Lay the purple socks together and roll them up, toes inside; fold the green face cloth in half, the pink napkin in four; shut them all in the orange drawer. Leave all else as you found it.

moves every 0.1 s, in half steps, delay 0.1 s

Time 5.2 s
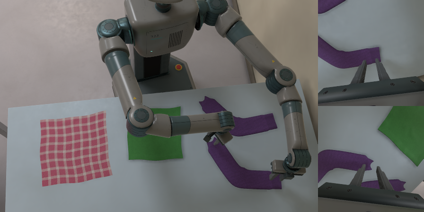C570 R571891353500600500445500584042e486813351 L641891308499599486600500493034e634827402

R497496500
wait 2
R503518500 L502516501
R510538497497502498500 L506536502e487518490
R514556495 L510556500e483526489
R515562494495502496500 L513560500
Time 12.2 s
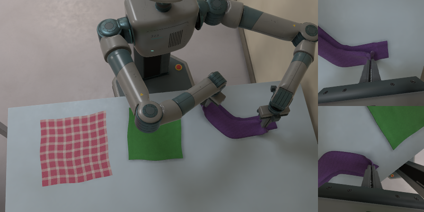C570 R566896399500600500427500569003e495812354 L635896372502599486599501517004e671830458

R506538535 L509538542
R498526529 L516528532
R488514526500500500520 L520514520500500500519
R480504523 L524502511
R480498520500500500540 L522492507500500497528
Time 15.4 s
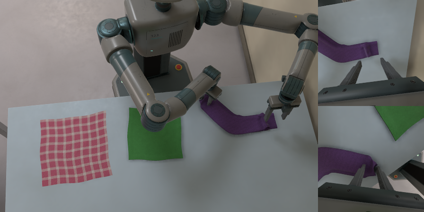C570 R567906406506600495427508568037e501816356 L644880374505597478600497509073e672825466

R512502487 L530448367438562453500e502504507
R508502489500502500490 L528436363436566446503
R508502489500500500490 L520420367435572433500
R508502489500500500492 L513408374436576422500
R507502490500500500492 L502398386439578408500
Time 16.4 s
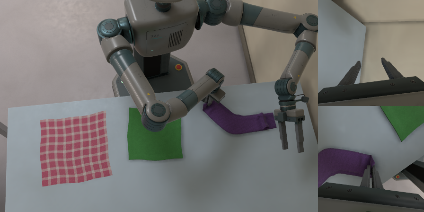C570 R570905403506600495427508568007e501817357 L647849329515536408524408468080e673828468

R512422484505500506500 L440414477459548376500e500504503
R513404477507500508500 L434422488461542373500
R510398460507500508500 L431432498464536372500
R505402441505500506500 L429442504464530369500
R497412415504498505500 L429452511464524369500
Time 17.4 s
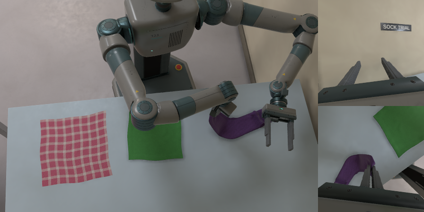C570 R572875377500600500426500567006e491803354 L623826328484485403401501516080e673830469

R484438372 L448486526458496390500
R484440372 L459488521465496411500
R482440375497498500500 L472490514478498443500
R484444382497498500500 L484494508487498470500
R487452405
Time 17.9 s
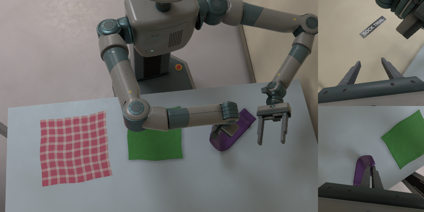C570 R569864351500600501425500566006e484800352 L615825332473476407423563506080e673830469

R489464429498498499500 L495496504
R493478460498498499500
hold
hold
hold
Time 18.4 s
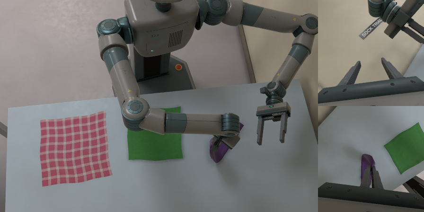C570 R568858340500600500424500565006e483798352 L615824332473475407424565505080e673830469

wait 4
R498498503
hold
hold
hold
L492498504499500494500
L484502508495502486500
L473506512491502476500
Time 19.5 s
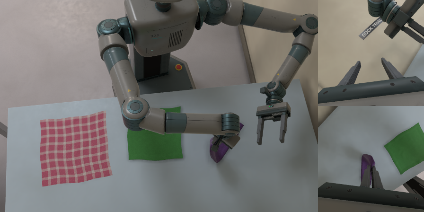C570 R568858340500600500424500565006e483798352 L615824332472475407425566505080e673830469

L462510517488504463500
L453516519484504452500e500518500
L443522525479506441500e499528502
L437528530474506432500e497534500
L432534536470506424500e496536502
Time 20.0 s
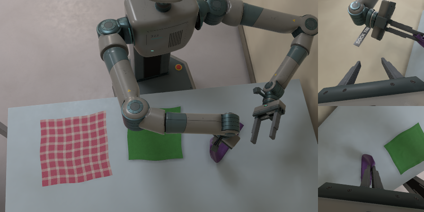C570 R568858340500600500424500565006e483798352 L607828336463476410447585499080e673832470

L430542540465504418500e498536506
L427550543459504411500e496538505
L429556544456504406500e497538508
L431562545453504404500e495538506
L439566544451502402500e494538508
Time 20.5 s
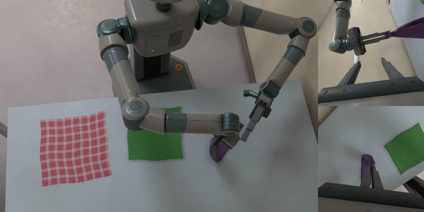C570 R568858340500600500424500565006e483798352 L594837343447480417502597475080e672839471

L445568543448502403500e496536512
L451570541449500406500e495538514
L458568536449500408500e496532512
L466566532453500414500e496528512
L474560528453500419500e496524512
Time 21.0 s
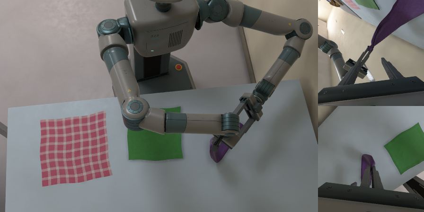C570 R568858340500600500424500565006e483798352 L585851351437490423557562446080e672847474

L480554523457500427500
L485546519461500435500
L488538516468498446500
L492530514474498455500
L494522511481498468500
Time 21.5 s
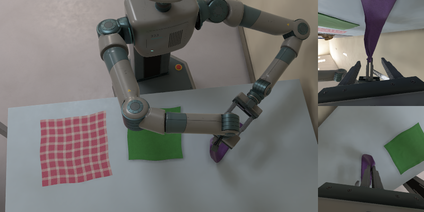C570 R568858340500600500424500565006e483798352 L582861355435499424575514436080e671851477

L498512506487500480500
L498506503493500490500
hold
hold
hold
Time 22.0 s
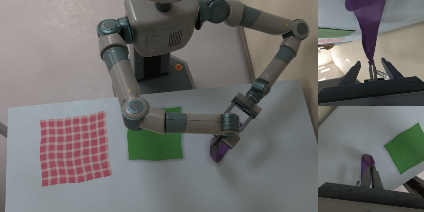C570 R568858340500600500424500565006e483798352 L582864356435501424576500435080e670853478

R514500521
R531502541 L496498502500500500496
R550502563
R560502573 L498498503500500500492
R564502578
R562502577500498500500 L496498502500500500494
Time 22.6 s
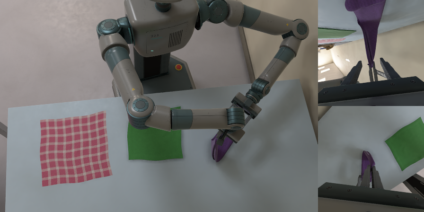C570 R574859347500600500424500565006e489798354 L582864356435501424576500435070e670853478

R557502571
R550502560 L497498500500500500496
R533500543
L497498500500500500480
hold
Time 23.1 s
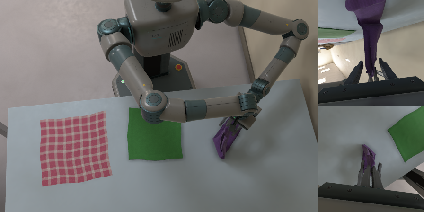C570 R585860360500600500423500564006e500797360 L582864356435501424576500435060e670853478

L496498502500500500480
hold
L498498503501500498480
hold
L496496502500500500500
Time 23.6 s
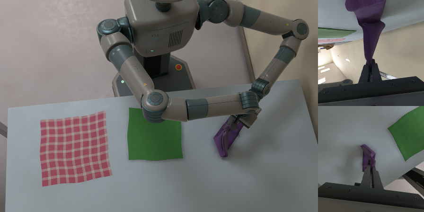C570 R586860361500600500423500564007e501797360 L582864356435502424576500435005e670853478

R497492500
R498486499500500500519
R502468494 L496498502
R504452485
R498442463
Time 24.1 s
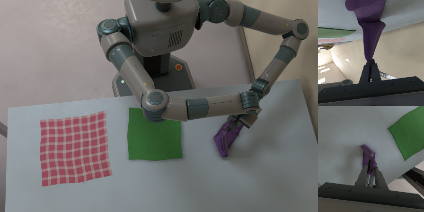C570 R586858361500600500423500564026e501797360 L582864356435502424576501435005e670853478

R488440440
R475444421
R468448410
R469454416
R473462429
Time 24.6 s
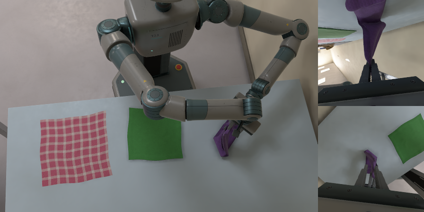C570 R585847349500600500423500564026e501792361 L582864356435502424576501435005e670853478

R481476455
R490486477
hold
hold
hold
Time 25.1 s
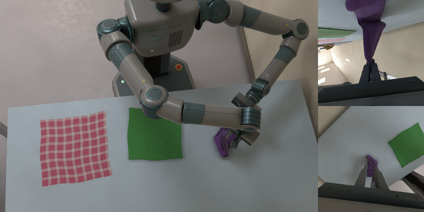C570 R581843340500600500423500564026e500791362 L582864356435502424576501435005e670853478

hold
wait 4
L496498502502500501500
L497498500507500508500
L499496502515498519500
L500496500527498533500
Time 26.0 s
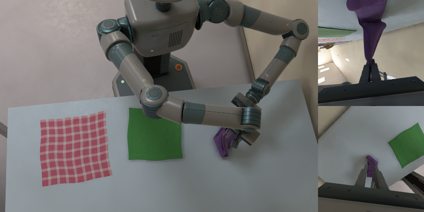C570 R581842340500600500423500564026e500791362 L582864356435502424576503436005e670853478

L500494500538496546500
L501494498550496560500
L501494498558496572500
L504496498565496582500
L504496498569494590500
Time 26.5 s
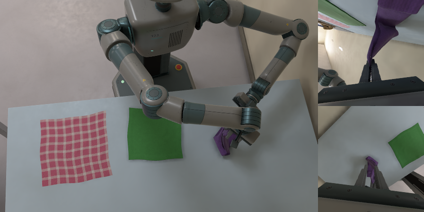C570 R581842340500600500423500564026e500791362 L583863355437501423568549445005e670853478

L505496496576494595500
L504496498578494599500
L504496498577494601500
L501498498575494600500
L501498498573496596500e500500497
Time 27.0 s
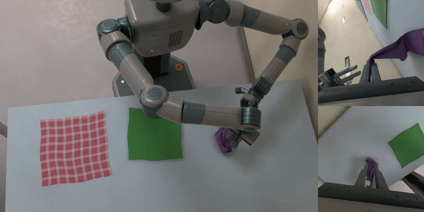C570 R581842340500600500423500564026e500791362 L585863354439501421518598487004e670853479

L500498500568496589500
L500498500561496579500
L497500500554496568500
L497500500543496555500
L497498500533498543500e500502497
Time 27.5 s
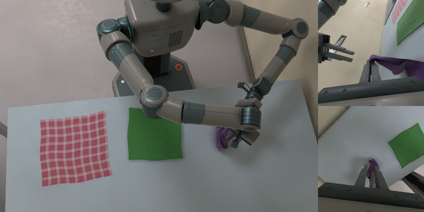C570 R582842340500600500423500564026e500791362 L586863354441502420462588529004e670853480

L497498500521498529500e499510502
hold
L494498501
hold
hold
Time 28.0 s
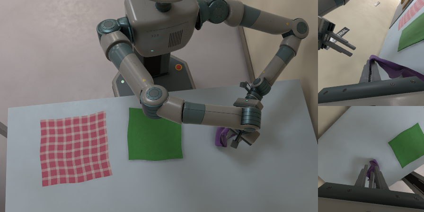C570 R582842340500600500423500564026e500791362 L586864354441502419449577539004e670853480

hold
hold
hold
L493496502
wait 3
L494496501
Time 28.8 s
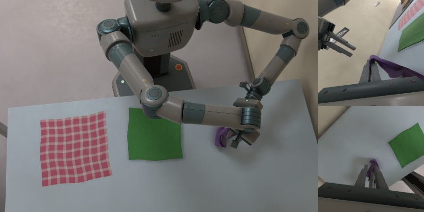C570 R581842340500600500423500564026e500791362 L585864354441502419449577539004e671852479

hold
hold
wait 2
L497498500514498518500
L498500499531498539500
L500502497554496568500
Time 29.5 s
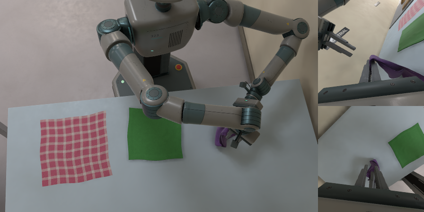C570 R582842340500600500423500564026e500791362 L585864354441502419448575540004e671852479

L500506497570494593500
L502506497581492609500
L501508498586490615500
L501508498587490617500
L501510498587490617500
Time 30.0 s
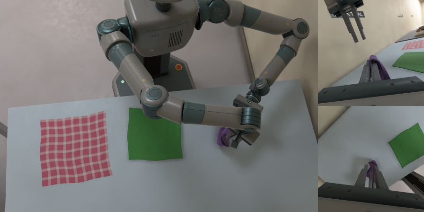C570 R582842340500600500423500564026e500791362 L586865353443504418419510557004e671852479

L501512498587490617500
L500512500589488618500
L499510502588488619500
L498510503588488619500
L496512505586486618500
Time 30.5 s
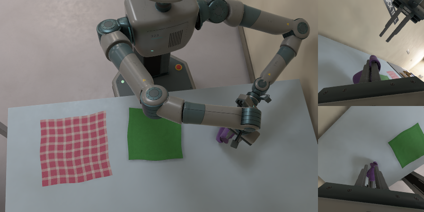C570 R582842340500600500423500564026e500791362 L587867352444508417445421529004e671852479

L496512505587486617500
L495510504587486617500
L494510505587486617500
L492508507587486617500
L492508507589484618500
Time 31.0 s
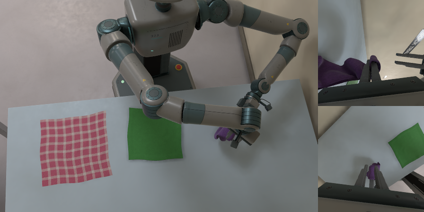C570 R581842340500600500423500564026e500791362 L587870353444512418522407472004e671852479

L491508508589484618500
L491508508589484618500
L488506509587484617500
L490506507588482615500
L494506495590480613500
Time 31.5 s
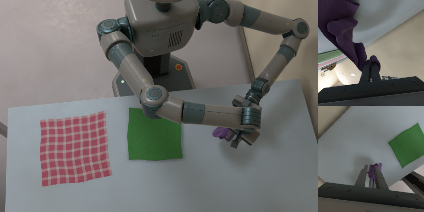C570 R581842340500600500423500564026e500791362 L586872354442515420577480440004e671853479

L500510480591478612500
L508512463589476611500
L511514453591474609500
L510510447591474609500
L508508446591474609500
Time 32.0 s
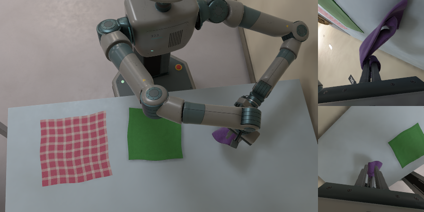C570 R581842340500600500423500564026e500791362 L586874350441518421564570469004e670854475

L504502448591474609500
L500498450589474608500
L496494452589474608500
L491488453589476608500
L489480454588478609500
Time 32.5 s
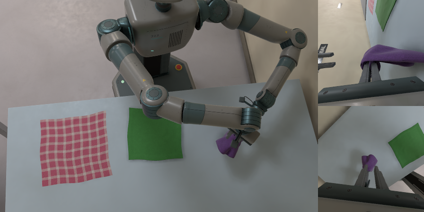C570 R582842340500600500423500564026e500791362 L588876339439522424497595530004e668856466

L485476456586478608500
L488474463574482594500
L490476470560486573500
L492482481538492546500
hold
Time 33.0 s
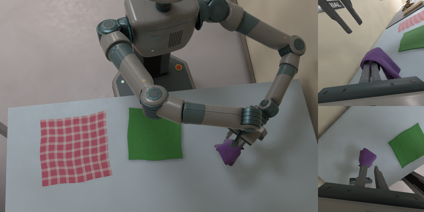C570 R581842340500600500423500564026e500791362 L586872331435521427439543567004e665857457

hold
hold
hold
hold
hold
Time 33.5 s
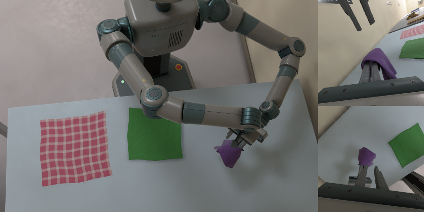C570 R582842340500600500423500564026e500791362 L586871329434520428434531569004e665857456

L498498503
L499498502502500501500
hold
L499498502
hold
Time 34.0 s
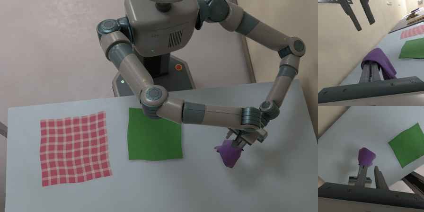C570 R581842340500600500423500564026e500791362 L586871329434520428434530569004e665857456

hold
hold
R496508512510512487500 L501524506516504509500
R497520523520524477500e448526466 L503550510528510519500
R497534533529534469500 L501572516541516526500
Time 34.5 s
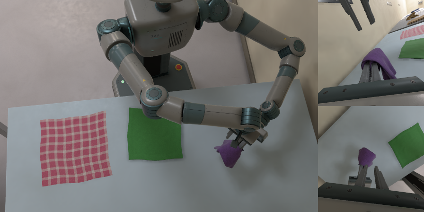C570 R582843340501600501424500565026e500791361 L586872330433520428434529569004e665858456

R500544543531534469500 L493574522542516527500
R500550553525526477500 L483560535533512520500
R502556560 L472542544
R502560564 L464528551
R502562564 L460520553
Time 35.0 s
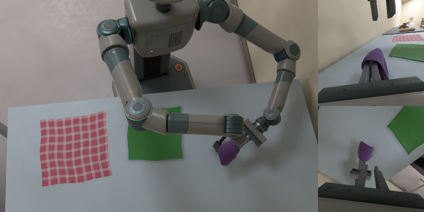C570 R582852348520597515438500578026e486800353 L585885334424525440438502579004e662865456

R501564561 L460520553
R501562558 L460522550
R500560556 L463524545
R500558556 L466528542
R502556554 L468532539
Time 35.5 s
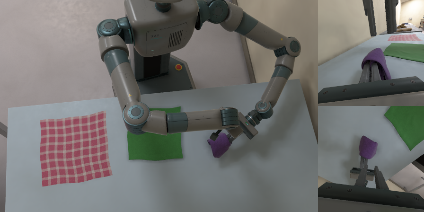C570 R583864360520597516439500579026e484806351 L578889344424526440438501579004e663865462

R500558553 L469532537
R501558551 L469534537
R501556546 L469532537500500500514
R501550536 L471526535
R499546522 L473520532
